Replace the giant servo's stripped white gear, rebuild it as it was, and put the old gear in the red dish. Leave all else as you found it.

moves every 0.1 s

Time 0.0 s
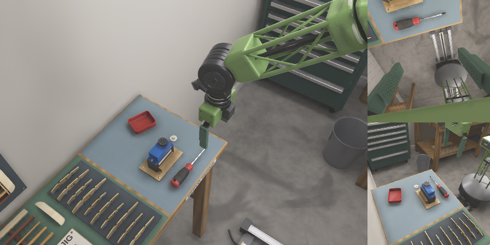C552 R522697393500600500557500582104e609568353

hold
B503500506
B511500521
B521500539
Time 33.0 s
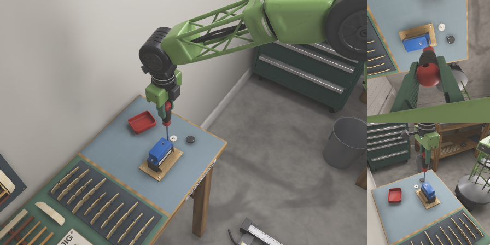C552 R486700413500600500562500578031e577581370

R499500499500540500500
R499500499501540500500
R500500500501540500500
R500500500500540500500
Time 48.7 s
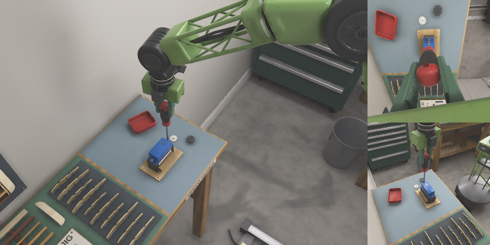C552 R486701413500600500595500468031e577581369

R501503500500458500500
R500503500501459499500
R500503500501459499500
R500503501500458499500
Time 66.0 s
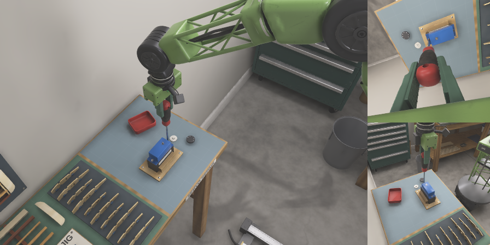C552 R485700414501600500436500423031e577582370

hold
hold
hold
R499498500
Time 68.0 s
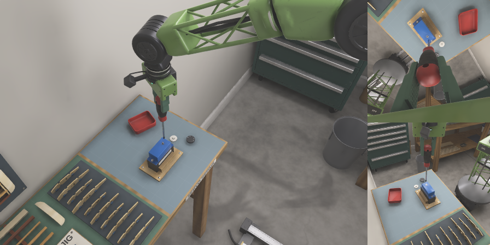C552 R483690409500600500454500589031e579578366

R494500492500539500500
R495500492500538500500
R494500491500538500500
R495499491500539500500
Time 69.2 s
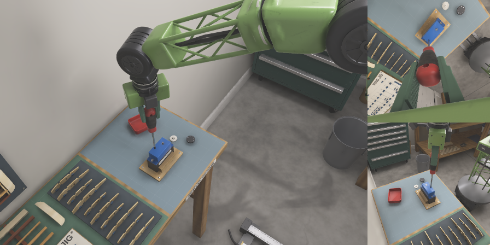C552 R476690398500600500596500529031e575580361

R494500492500538501500
R495500493500539500500
R495501494500540500500
R496503495500540500500
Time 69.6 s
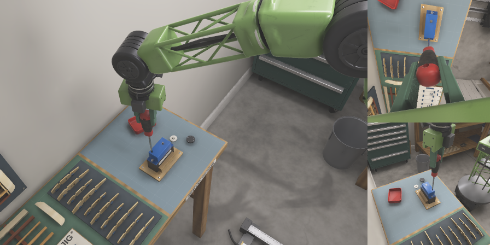C552 R473690396500600500595500470031e573581360

R497504497500540500500
R498506499500540500500
R499507500500540500500
R500507500500540500500
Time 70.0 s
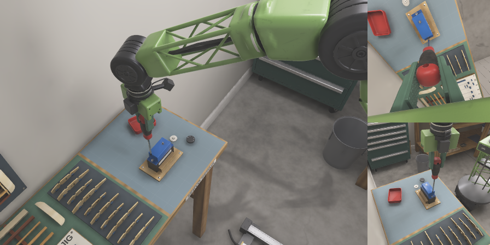C552 R473693395501600500567500426031e572582360

R500507501500541500500
R500507502500540500500
R501506502500538500500
R501506501500535500500
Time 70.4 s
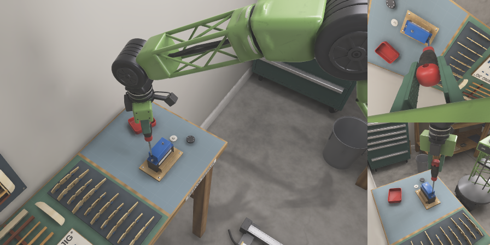C552 R473696396501600500514500401031e571583360

R500505501501526500500
R500505500501516500500
R500506500500507500500
R501506500
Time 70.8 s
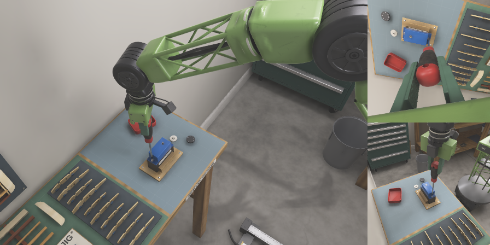C552 R473699396501600500486500401031e570584361

R500505500
hold
R500499500
hold
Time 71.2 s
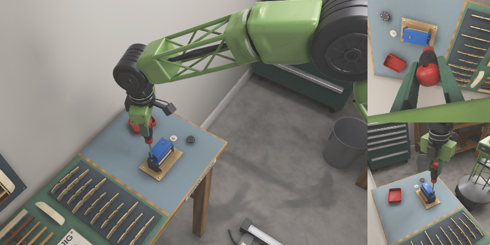C552 R473699396501600500486500401031e570584361

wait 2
R500501500
R500502500
R500505500
R500507500
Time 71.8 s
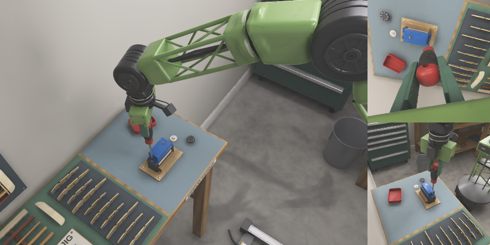C552 R473701396501600500486500401031e569584361

R500505500
hold
hold
R500503500500483500500
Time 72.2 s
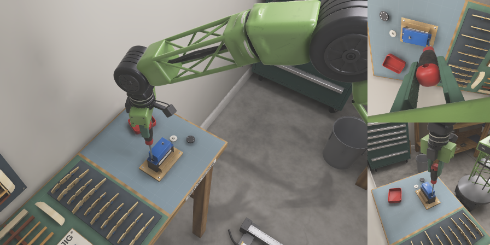C552 R473701396501600500490500401031e569585361

R500503500500466500500
R500503499500459500500
R500502499500458500500
R500502500500458500500
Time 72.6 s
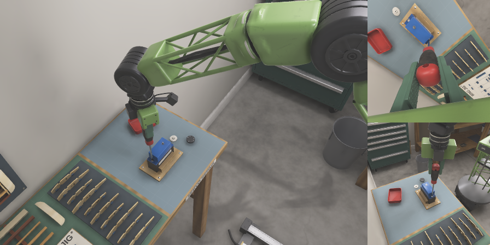C552 R473701395500600501548500412031e569584361

R500502500500459500500
R500502500500459500500
R500502500500459500500
R500502500500460500500
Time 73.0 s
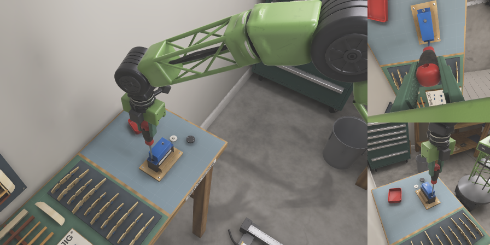C552 R473701395500600500590500456031e569584361

R501501500500460500500
R501501500500460500500
R500501500500460500500
R500501500500460500500
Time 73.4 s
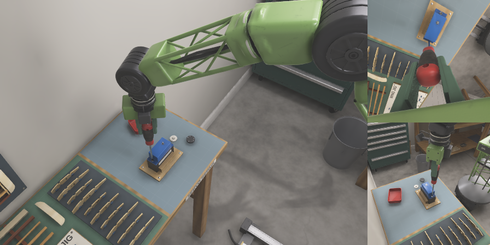C552 R473701395500600500599500515031e570584361

R500501500501460500500
R501501500500460500500
R500501501500460500500
R501501501500461500500
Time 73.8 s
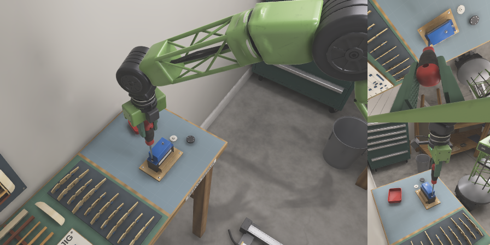C552 R474701395500600500573500569031e570584361

R500501500500461500500
R500501500501460500500
R500501501500460500500
R500501501500460500500
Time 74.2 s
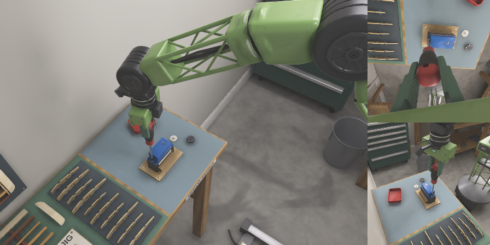C552 R474701396500600499521501598031e570584361

R500501501500460500500
R500501500501460500500
R500501501500461500500
R500501501500461500500
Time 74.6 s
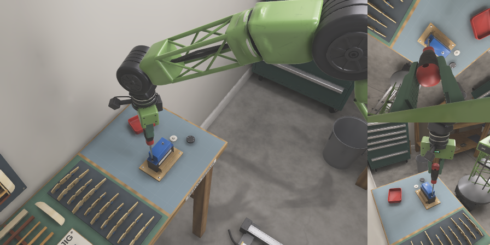C552 R474701396500600499469500595031e570584361

R500501501500460500500
R499501500501460500500
R499501500501460500500
R499501501500460500500
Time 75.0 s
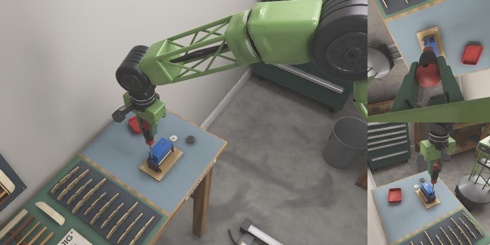C552 R474701396500600500416500554031e570584361

R499501501500459500500
R499501500500459500500
R499501500501459500500
R499501500500459500500
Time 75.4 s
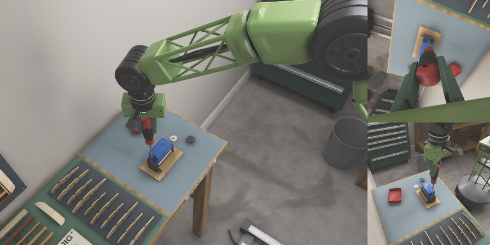C552 R473701396501600499400500495031e569584361

R499501500500459500500
R499501500500458500500
R499501500501458500500
R500501500500459500500
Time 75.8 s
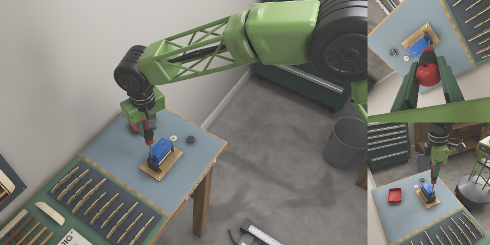C552 R473701396501600500422501437031e569585361

R500501500500459501500
R500501500500470500500
R499501499501486500500
hold
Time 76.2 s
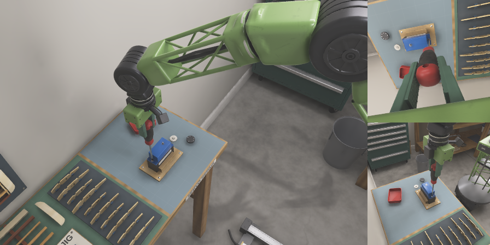C552 R473701396501600500449501414031e569585361

hold
R500501501
R500500501
R500498500500504500500
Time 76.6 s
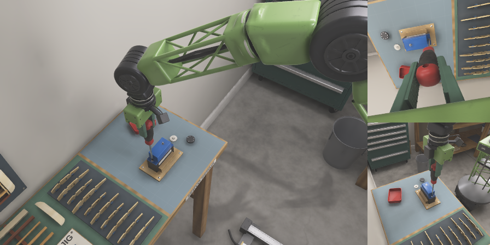C552 R473701396501600500449500414031e569584361

R500498500500518500500
R500499501500533500500
R500499501500539500500
R501500500500540500500
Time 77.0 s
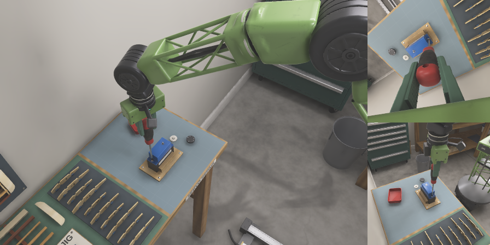C552 R473701396501600500415500448031e569584361

R501500500500540500500
R501499500500540500500
R500499500500540500500
R501500500500540500500
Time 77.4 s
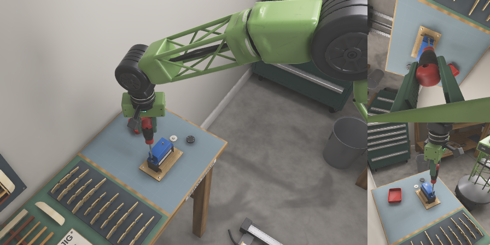C552 R473701396500600499400500498031e570584361

R500500500500541500500
R500500500500541500500
R501500499500540500500
R501500500500540500500
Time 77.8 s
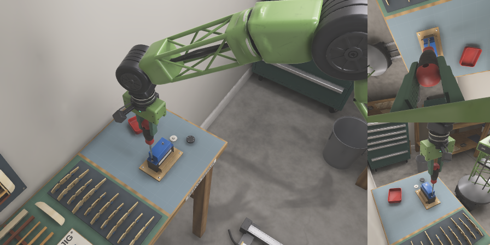C552 R474701396500600499422500562031e570584361

R500499500500540500500
R500500500500540500500
R500500499500540500500
R500500499500541500500
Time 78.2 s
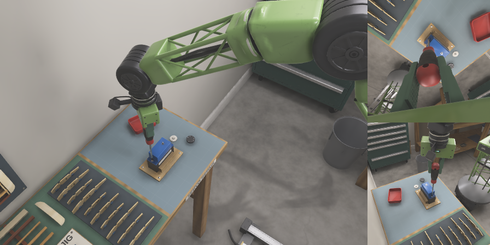C552 R474701396500600500472500596031e570584361

R500500499500541500500
R500500499500540500500
R500500499500540500500
R500500500500540500500
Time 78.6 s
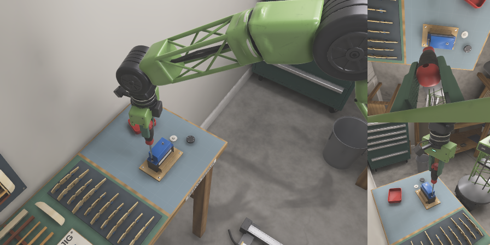C552 R474701395500600500532500595031e570584361

R500500500500540500500
R500500500500541500500
R500500499500541500500
R500500500500540500500
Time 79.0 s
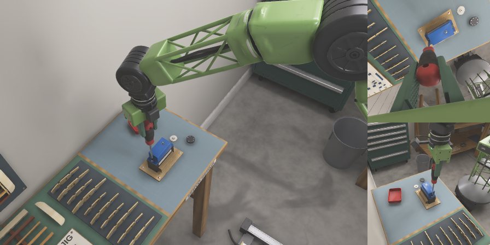C552 R474701395500600500581500559031e570584361

R499499500500540500500
R499500500500540500500
R499500499501540500500
R499500500500541500500
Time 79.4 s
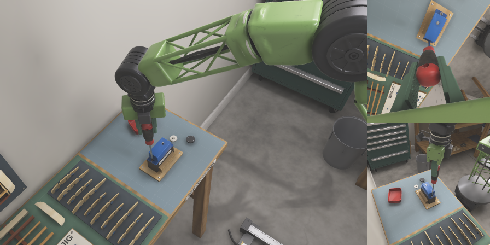C552 R473701395500600501600500509031e570584360

R500499500500541500500
R500500501500540500500
R500500500501539500500
R499502500500527500500
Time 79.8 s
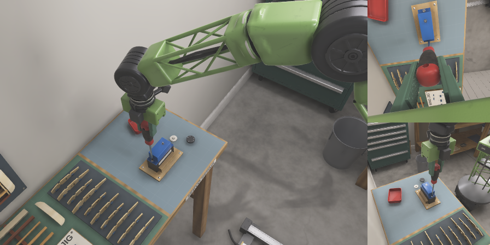C552 R473701395500600501584500446031e570584360

R500503500500509500500
R500503501500488500500
R501503500500470500500
R501503500500461500500
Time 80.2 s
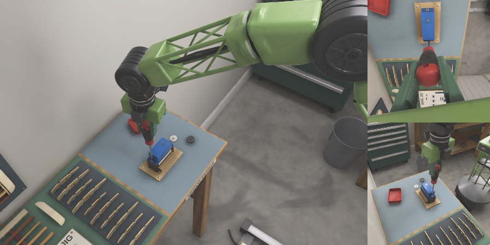C552 R473701395500600500595500468031e570584361

R500503500501459500500
R500503500501459500500
R500503501500458500500
R501503501500458500500
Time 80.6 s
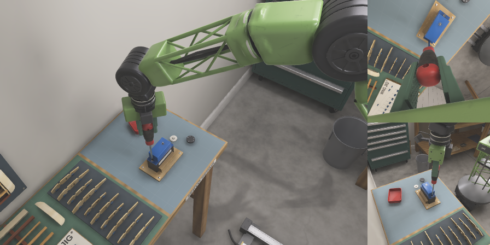C552 R474701395500600500596500529031e570584361

R500503501501459500500
R500503500501459500500
R500503501501458500500
R501503501500458500500
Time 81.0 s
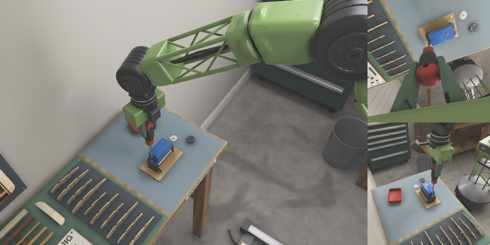C552 R474701395499600500562500579031e570584361

R500503501500458500500
R500503501501459500500
R500503500501459500500
R500503501501458500500
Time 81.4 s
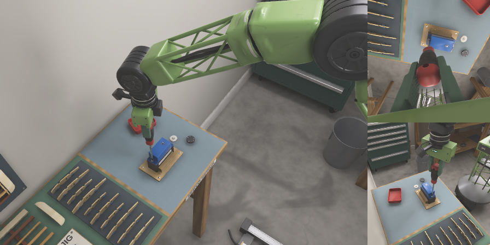C552 R474701396500600500506500600031e570584361

R500503501500458500500
R500503501500458500500
R499503501501458500500
R499503500501459500500
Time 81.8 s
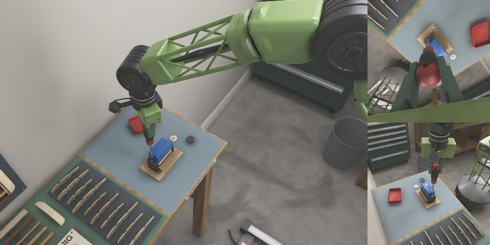C552 R474701396500600499447500585031e570584361

R499503501500459500500
R499503501500458500500
R499503500500458500500
R499503500501459501500
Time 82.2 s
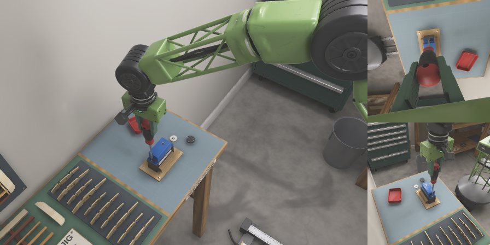C552 R474701396500600499411501546031e570584361

R499503500501459500500
R499503500500458500500
R499503500500458500500
R500503500500458501500
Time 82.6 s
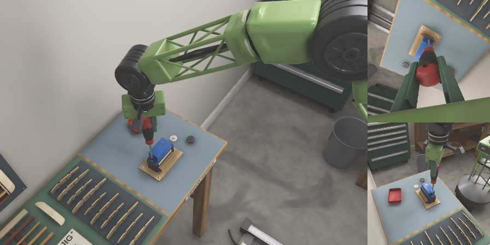C552 R473701396500600499402500479031e569584361

R499503500500458500500
R499503500500459500500
R499503499500459500500
R500503499501458501500
